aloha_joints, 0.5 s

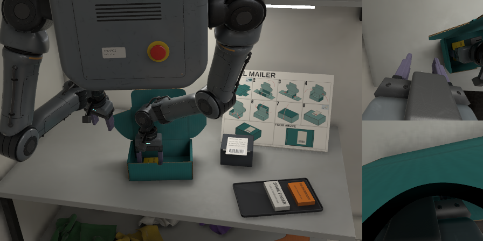R joints 19 -5 -47 51 -25 -65 69, 383 32 20, 0 0 -100, 0 -100 0, 66. L joints -14 17 -17 114 -11 -74 8, 401 194 191, 38 0 -92, -41 -90 -17, 55. Torso joints 668. Base. Camera -990 -120 994, 87 2 -50, 0 -100 -3
[-0.246, 0.296, -0.291, 1.986, -0.200, -1.288, 0.143, 0.59, 0.328, -0.082, -0.819, 0.884, -0.445, -1.130, 1.211, 0.70, 0.668, 0.000, 0.000, 0.000]

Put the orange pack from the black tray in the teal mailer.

[-0.246, 0.295, -0.291, 1.986, -0.200, -1.288, 0.142, 0.59, 0.228, -0.051, -0.686, 1.198, -0.577, -1.376, 1.246, 0.70, 0.668, 0.000, 0.000, 0.000]
